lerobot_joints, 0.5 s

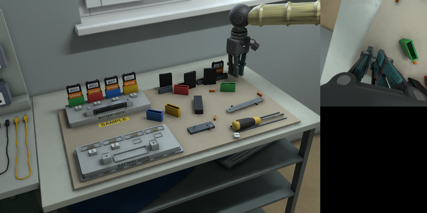R joints 103 59 71 85 97 83 -150, 812 -492 57, 1 0 -100, 11 99 0, 15. Torso joints 501. Base. Camera 71 503 667, 66 -52 -54, -64 -76 -5
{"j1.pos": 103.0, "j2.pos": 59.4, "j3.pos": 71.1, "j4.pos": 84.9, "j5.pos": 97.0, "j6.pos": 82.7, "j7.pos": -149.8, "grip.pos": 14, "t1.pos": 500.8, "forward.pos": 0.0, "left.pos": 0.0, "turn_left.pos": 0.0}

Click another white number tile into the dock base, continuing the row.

{"j1.pos": 108.0, "j2.pos": 55.1, "j3.pos": 71.5, "j4.pos": 91.6, "j5.pos": 100.1, "j6.pos": 86.1, "j7.pos": -117.3, "grip.pos": 0, "t1.pos": 499.1, "forward.pos": -0.1, "left.pos": 0.0, "turn_left.pos": 0.0}
